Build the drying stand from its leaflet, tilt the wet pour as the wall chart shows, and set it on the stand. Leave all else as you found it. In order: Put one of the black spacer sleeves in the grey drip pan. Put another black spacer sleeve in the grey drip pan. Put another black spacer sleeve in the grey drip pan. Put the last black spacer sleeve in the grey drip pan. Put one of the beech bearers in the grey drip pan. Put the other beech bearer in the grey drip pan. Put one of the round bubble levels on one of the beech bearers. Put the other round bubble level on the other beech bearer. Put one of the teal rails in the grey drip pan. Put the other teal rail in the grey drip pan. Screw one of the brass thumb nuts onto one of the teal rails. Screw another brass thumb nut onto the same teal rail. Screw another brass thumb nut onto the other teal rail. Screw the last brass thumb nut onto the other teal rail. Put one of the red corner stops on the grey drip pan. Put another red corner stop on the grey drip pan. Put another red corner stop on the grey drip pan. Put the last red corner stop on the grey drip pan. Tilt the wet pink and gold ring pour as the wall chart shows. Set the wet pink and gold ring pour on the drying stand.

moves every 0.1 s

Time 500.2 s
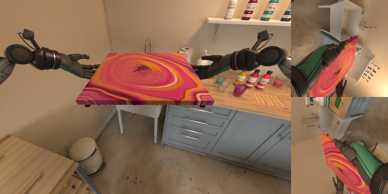C538 R551542372415486552511590543015t569588587i530614618m506621625r481614619l458597603e623555264 L453542374585488552513410458016t569413587i530386618m506378625r481385619l458403603e389562267 E500538

B510500499
Rm500499500 B511500499
B511500500
B511500500
Ll500500501 B511500500
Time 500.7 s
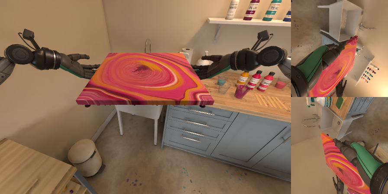C538 R551542372415486552511590543015t569588587i530614618m505622625r481614619l457597603e623555264 L453542374585488552513410458016t569413587i530386618m506378625r481385619l458403603e389562267 E500538

B512500499
B511500499
Rl500499501 B511500500
Rm501498501 B511500500
B512500499
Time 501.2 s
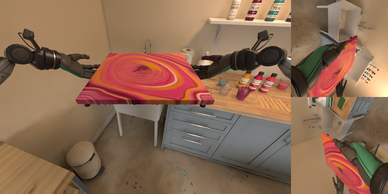C538 R551542372415486552511590543015t569588587i530614618m505622624r481614619l457598603e623555264 L453542374585488552513410458016t569413587i530386618m506378625r481385619l457402603e389562267 E500538

B511500499
B511500500
L500499499 B511500500
Rl501498501 B511500500
Rm500498501 B511500499
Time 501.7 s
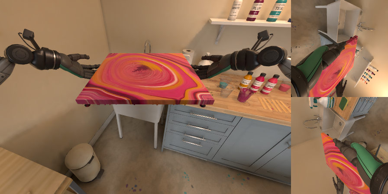C538 R551542372415486551511590543015t569588587i530614618m506622625r481614619l457598603e623555264 L453543374585488552513410458016t569413587i530386618m506378625r481385619l457402603e389562267 E500538

Rl501498500 B510500499
Ll501502500 B510500500
B510500500
B509500500
Lm501502502 B508501499
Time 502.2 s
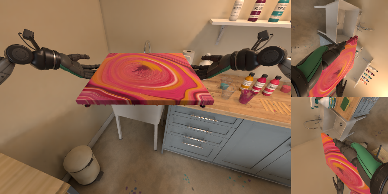C538 R551542372415486552511590543015t569588587i530614618m505622625r481614619l458597603e623555264 L453543374585488552513410458016t569413587i530386618m506378625r481385619l458404603e389562267 E500538

Rm501499501l500500501 B508500500
Ll499500500 B508500500
B508500500
Rm501497501 Lm501504501 B507500499
B506500500
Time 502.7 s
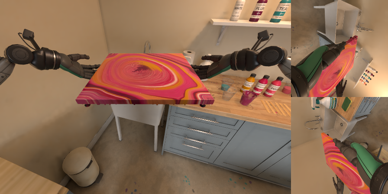C538 R551542372415486552511590543016t569588587i530614618m506622625r481614619l457598603e623554264 L453543374585488552513410458016t569413587i530386618m506377625r481385619l457403603e389562267 E500538

Lm501504501 B506500500
Rl501498500 Ll501500500 B506500500
B504500500
Lm501503501 B503500500
Ll500500501 B503500499
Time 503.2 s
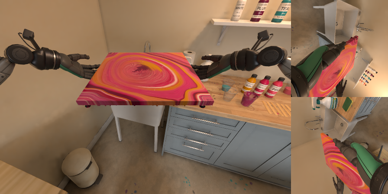C538 R551542372415486552511590543015t569588587i530614618m506621625r481614619l458597603e623554264 L453543374585488552513410458016t569413587i530386618m506378625r481385619l458403602e389562266 E500538

Rm500499501 B503500499
B502500500
hold
B501500500
Rl500500501 Ll501502500 B504500500
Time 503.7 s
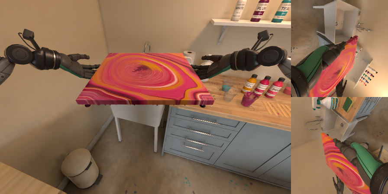C538 R551542372416486552511590543016t569588587i530614618m506623625r481614619l458597603e623555264 L453543374585488552513410458016t569413587i530386618m506378625r481385619l457402603e389562267 E500538

Rm501498500 B511500500
Rm501497500 B520500499
B525500499
B525500499
Rl500498501 Ll500500501 B520500499
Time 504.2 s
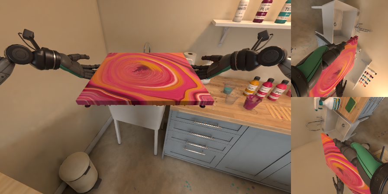C538 R551542372415486552511590542015t569588587i530614618m506621625r481614619l458598603e623554263 L453543374585488552513410458016t569413587i530386618m506378625r481385619l458403603e389562266 E500538

Rm500499501 B511500499
hold
Rl500498500 Lm500502501 B501500500
hold
Ll500501500 B502500500
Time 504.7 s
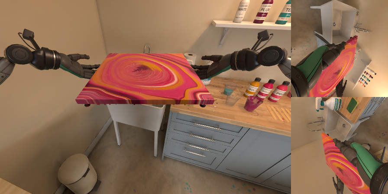C538 R551541372415486551511590543015t569588587i530614618m505622625r481614619l457597603e623555266 L453542374585488552513411457016t569413587i530386618m505378625r481385619l458402603e389562269 E500538

Rl501499500 B503500500
Lm501503501 B505500500
B505500500
Rm501498501l500500501 B505500500
B505500500
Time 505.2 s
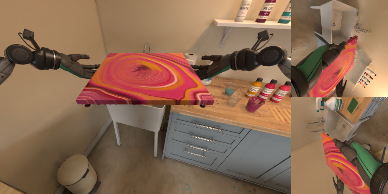C538 R551542372415486552511590543016t569588587i530614618m505622625r481614619l458597603e623554264 L453543374585488552513410458016t569413587i530386618m505378625r481385619l458403603e389562266 E500538

B506500500
B506500500
Ll500501500 B507500499
B508500499
B509500500
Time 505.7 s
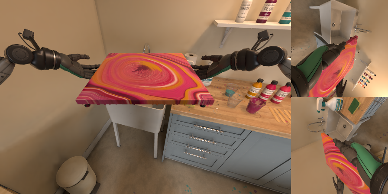C538 R551542372415486552511590543015t569588587i530614618m505622625r481614619l457598603e623554264 L453543374585488552513410458016t569413587i530386618m505378625r481385619l457403603e389562267 E500538

Rl501498500 B509500500
B509500500
B510500499
B510500499
B511501500
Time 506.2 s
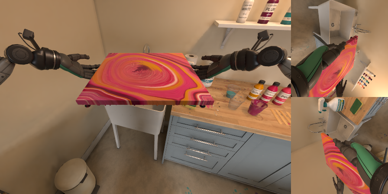C538 R551542372415486552511590543015t569588587i530614618m506622625r481614619l458597603e623555265 L453542374585488552513410458016t569413587i530386618m505378625r481385619l457403603e389562268 E500538

Rm501498500l500500501 B511501500
B511500499
Ll500500501 B511499499
B511500500
Ll501501501 B511500500
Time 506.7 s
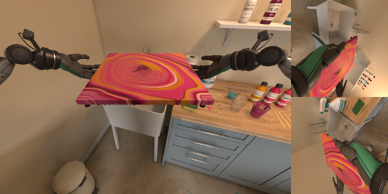C538 R551542372415486551511590543015t569588587i530614618m506622624r481614619l457598603e623555264 L453542374585488552513410458016t569413587i530386618m505378625r481385619l457402603e389562267 E500538

Rm500498501l501498501 B511500500
B512500500
Lm501503501 B511500499
B511500499
B511500500
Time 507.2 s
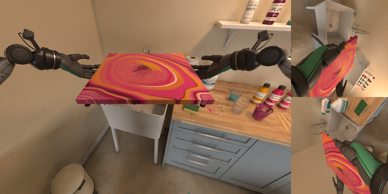C538 R551542372415486551511590543015t569588587i530614618m505622625r481614619l458597603e623554264 L453543374585488552513410458016t569413587i530386618m505378625r481385619l458403603e389562267 E500538

Rm501498501 B511500500
B511500499
Rl500499500 B511500499
B510500500
Rl500499500 B509500500
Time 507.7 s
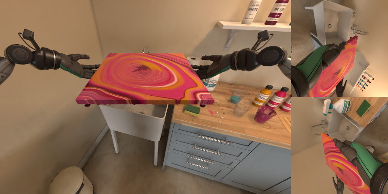C538 R551542372415486551511590543015t569588587i530614618m506622625r481614619l458597603e623555264 L453543374585488552513410458016t569413587i530386618m506378625r481385619l458403603e389562267 E500538

Rm500498502 Ll500501500 B509500500
B509500500
Ll500501500 B509500500
Lm501502502 B508500499
Rm501498501 Ll500501500 B507500499
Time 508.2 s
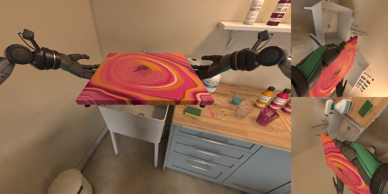C538 R551542372416486552511590543016t569588587i530614618m505622626r481614619l458597603e623554264 L453543374585488552513410458016t569413587i530386618m506378625r481385619l458403603e389562267 E500538

B507500500
Rm501497500 B507500500
B506500500
Lm501504501 B505500500
B504500500
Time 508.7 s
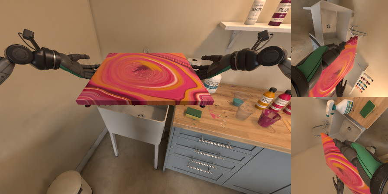C538 R551542372415486552511590543015t569588587i530614618m506621625r481614619l458597603e623554264 L453543374585488552513410458016t569413587i530386618m506378625r481385619l458403603e389562267 E500538

Rm500498501 B503500499
B503500500
hold
Lm501503501l500500501 B502500500
hold
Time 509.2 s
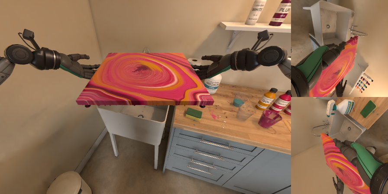C538 R551542372415486552511590543015t569588587i530614618m505622625r481614619l458597603e623555264 L453543374585488552513410458016t569413587i530386618m506378625r481385619l457403603e389562267 E500538

Rm500499501 B503501499
Lm501502500 B508503498
B513504496
B513504496
Lm501502501 B508503498
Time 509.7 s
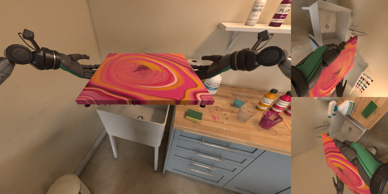C538 R551542372415486552511590543016t569588587i530614618m505623625r481614619l458597603e623555264 L453542374585488552513410458016t569413587i530386618m506378624r481385619l457402603e389562267 E500538

Ll501501500
Rm501497500
B501500499
Ll500501500 B502500499
Rm501498501 B503501499
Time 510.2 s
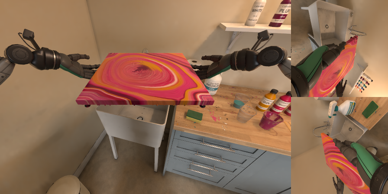C538 R551542372415486551511590543015t569588587i530614618m505621624r481614619l458597603e623555265 L453542374585488552513411457016t569413587i530386618m506378625r481385619l458403603e388562268 E500538

B504501499
Lm501503502 B505501499
Rl500500501 B505501499
B505502499
B505502498
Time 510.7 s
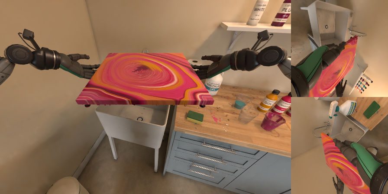C538 R551542372415486551511590543015t569588587i530614618m506622625r481614619l457599603e623555264 L453543374585488552513410458016t569413587i530386618m506378625r481385619l458403603e389562267 E500538

Rm501498501l501498501 Ll500501501 B506502498
B507502498
B508502498
Rm500499501 Lm500503501 B508502498
Rl500498500 B508503498
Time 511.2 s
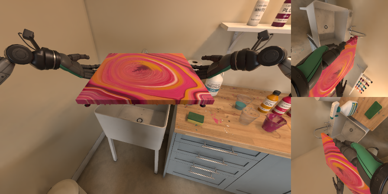C538 R551542372415486551511590543015t569588587i530614618m506622625r481614619l458598603e623554264 L453543374585488552513410458016t569413587i530386618m506378625r481385619l458403603e389562266 E500538

B508503498
B509503497
B509503497
Lm501503501 B510503497
Rm501497501 Ll501500500 B510503498
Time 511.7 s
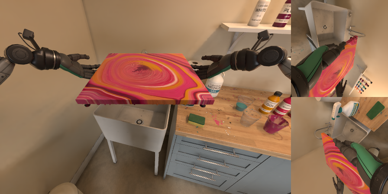C538 R551542372415486552511590543016t569588587i530614618m505623625r481614619l457597603e623555264 L453542374585488552513410458016t569413587i530386618m505378625r481385619l457403603e389562268 E500538

B511503498
B510503497
B511503497
Rl501499501 Ll500501500 B511503497
B511503497
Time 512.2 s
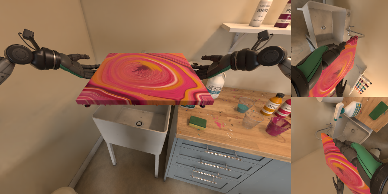C538 R551542372415486552511590543015t569588587i530614618m506622625r481614619l457597603e623555264 L453542374585488552513410458016t569413587i530386618m506378625r481385619l458402603e389562267 E500538

B510504497
B511504497
Rl500499500 Lm501503501 B511503497
B511503497
B511503497
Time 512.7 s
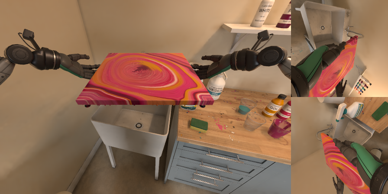C538 R551542372415486552511590543015t569588587i530614618m506622625r481614619l458597603e623555264 L453543374585488552513410458016t569413587i530386618m506378625r481385619l458403603e389562267 E500538

B511503497
B510503497
B510503497
Rm500499501 Ll500501501 B510503497
Rl500500501 B510503497
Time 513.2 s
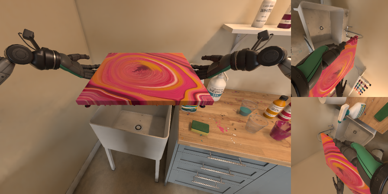C538 R551542372415486552511590543015t569588587i530614618m506622625r481614619l458597603e623555264 L453542374585488552513410458016t569413587i530386618m506378625r481385619l458403603e389562267 E500538

B509503498
B509503498
B508503498
Rm501498500l501498500 B508503497
B508502498
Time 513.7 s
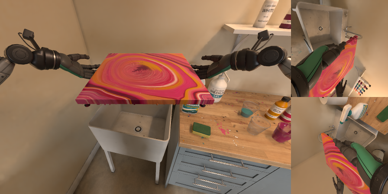C538 R551542372415486552511590543016t569588587i530614618m505622625r481614619l457598603e623555264 L453543374585488552513410458016t569413587i530386618m506378625r481385619l458403603e389562267 E500538

Rm501498500 B507502498
B506502498
B506502498
Rm500497501 B506502499
B505502499
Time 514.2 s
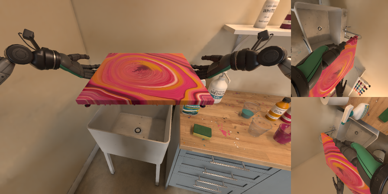C538 R551542372415486551511590543015t569588587i530614618m506622624r481614619l458597603e623555264 L453542374585488552513410458016t569413587i530386618m506378625r481385619l457403603e389562267 E500538

B505501499
Rl500499501 B504501499
B503501499
Lm500502502 B502501499
B502500499
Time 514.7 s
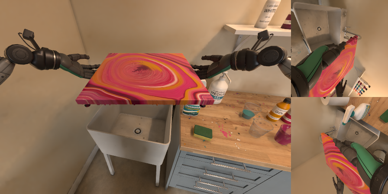C538 R551542372415486552511590543015t569588587i530614618m505622624r481614619l457598603e623555264 L453543374585488552513410458016t569413587i530386618m506378625r481385619l457403603e389562267 E500538

hold
Rm501498502l501498501 Lm501503501
B501501500
hold
Ll500500499 B502502499
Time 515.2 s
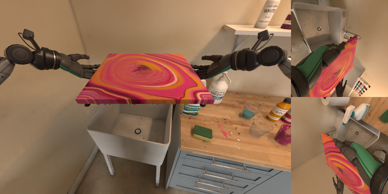C538 R551542372415486552511590543015t569588587i530614618m506622625r481614619l458597603e623555264 L453542374585488552513410458016t569413587i530386618m505377625r481385619l457403603e388562267 E500538

Rl500499500 Lm501503501 B503503499
B505504499
Rm501498500 Lm501504501l500500501 B505505498
B506506498
B506506498
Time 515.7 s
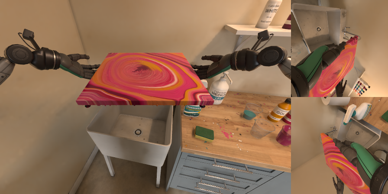C538 R551542372415486552511590543015t569588587i530614618m506621625r481614619l458597603e623554264 L453543374585488552513410458016t569413587i530386618m505378625r481385619l457402603e388562267 E500538

Rm500499500 Ll501502501 B507507498
B508507497
B508507497
Rl500500501 B508507497
B508508498
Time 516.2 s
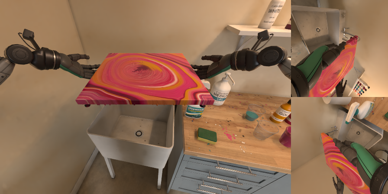C538 R551542372415486552511590543015t569588587i530614618m505622624r481614619l457598603e623555264 L453543374585488552513410458016t569413587i530386618m506378625r481385619l458403603e389562267 E500538

Rl500499500 B507507498
Rm501498501 B506507498
B507506497
Ll500501500 B506506498
B505505498
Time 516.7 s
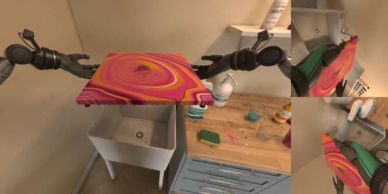C538 R551542372415486551511590543015t569588587i530614618m506622624r481614619l457597603e623555264 L453542374585488552513410458016t569413587i530386618m506378625r481385619l458403603e389562267 E500538

B504504499
Lm501502501 B504503499
Rm500498502l501499501
hold
B500501500
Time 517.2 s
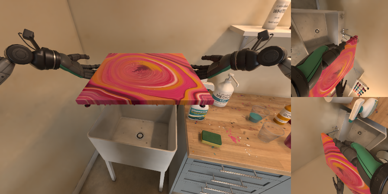C538 R551542372415486552511590543016t569588587i530614618m505623625r481614619l458598603e623554264 L453543374585488552513410458016t569413587i530386618m506378625r481385619l458403603e389562266 E500538

Rl500498501 B501502499
Rm501497501 B502502499
B503502499
Lm501503502 B504504499
Rm500498500 B505505498
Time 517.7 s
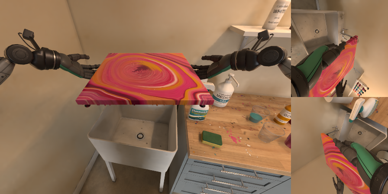C538 R551542372415486552511590543015t569588587i530614618m506622626r481614619l457597603e623555264 L453542374585488552513410458016t569413587i530386618m506378625r481385619l458403603e388562267 E500538

B506506498
Lm501504501 B507506498
B507506498
Rl501500500 B507507497
Rm501499500 B508508497
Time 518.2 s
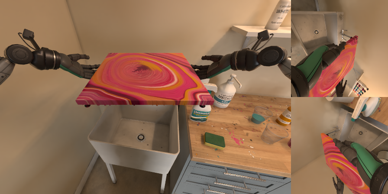C538 R551542372415486552511590543015t569588587i530614618m505621625r481614619l457597603e623555264 L453543374585488552513410458016t569413587i530386618m506378625r481385619l458403603e389562267 E500538

B508507497
Ll500500501 B508507498
B507507498
B507507497
Rl500498501 B507507497
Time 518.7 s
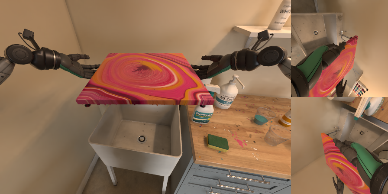C538 R551542372415486551511590543015t569588587i530614618m506622624r481614619l458598603e623555264 L453543374585488552513410458016t569413587i530386618m506378625r481385619l457402603e389562267 E500538

Ll501502500 B507507498
Rm500498501 B506506498
B505505498
Lm500502501 B504504499
Rm501499501 B503503499
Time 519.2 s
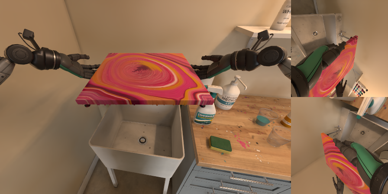C538 R551542372415486551511590543015t569588587i530614618m505622625r481614619l457597603e623554264 L453543374585488552513410458016t569413587i530386618m506378625r481385619l458403603e389562266 E500538

B502502499
hold
Rl500499500 Ll500500501
Rm501498501 B501501500
Lm501503501 B502502499
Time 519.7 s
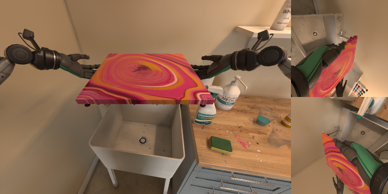C538 R551542372415486552511590543016t569588587i530614618m506623625r481614619l457597603e623555264 L453542374585488552513410458016t569413587i530386618m505378625r481385619l458402603e388562267 E500538

Rm501497501 Ll500501500 B503503499
B504503499
Ll500501500 B505504499
B506505498
Rm500498501 B506506498
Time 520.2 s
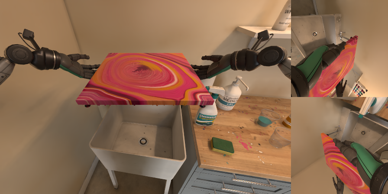C538 R551542372415486552511590543015t569588587i530614618m506622625r481614619l457597603e623554264 L453543374585488552513410458016t569413587i530386618m505378625r481385619l457402603e388562267 E500538

Rl501499501 B507507498
B507507497
Lm501503502 B508507497
Ll500502500 B508508497
B508508498
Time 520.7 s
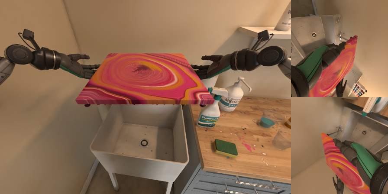C538 R551542372415486552511590543015t569588587i530614618m505622625r481614619l458597603e623555264 L453542374585488552513410458016t569413587i530386618m505378625r481385619l457403603e389562267 E500538

B507507497
B507507498
Rl500499500 Ll500500501 B507507498
B507506498
Lm502504501 B506506497
